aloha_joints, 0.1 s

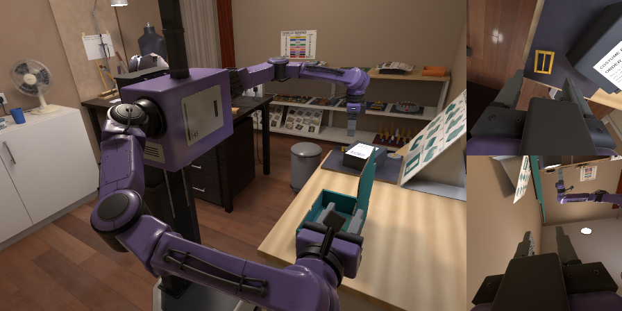R joints 63 47 118 59 10 -96 113, 610 -213 223, 3 100 0, -100 3 -4, 40. L joints 112 79 62 87 -55 -100 47, 487 518 110, 1 0 -100, 17 -99 0, 71. Torso joints 721. Base. Camera 678 -673 573, -50 75 -44, 85 53 -7
[1.946, 1.380, 1.087, 1.514, -0.964, -1.742, 0.817, 0.75, 1.101, 0.821, 2.057, 1.032, 0.180, -1.673, 1.980, 0.43, 0.721, 0.000, 0.000, 0.000]

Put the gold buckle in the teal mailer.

[1.916, 1.370, 1.073, 1.502, -0.986, -1.684, 0.779, 0.75, 1.102, 0.820, 2.057, 1.031, 0.179, -1.673, 1.980, 0.43, 0.721, 0.000, 0.000, 0.000]
